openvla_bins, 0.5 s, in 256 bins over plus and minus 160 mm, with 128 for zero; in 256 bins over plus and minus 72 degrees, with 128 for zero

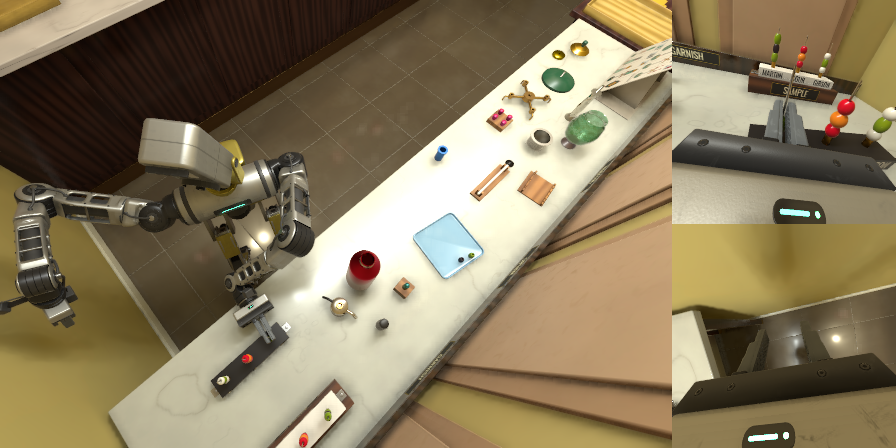R -759 256 877, -34 59 73, -67 -70 26, 45. L -199 343 943, 57 77 -30, -82 51 -24, 6. Base. Camera 1905, 4 -38 -92

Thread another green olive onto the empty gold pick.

128 128 128 128 128 128 105 126 125 127 128 127 128 32 128 128 128
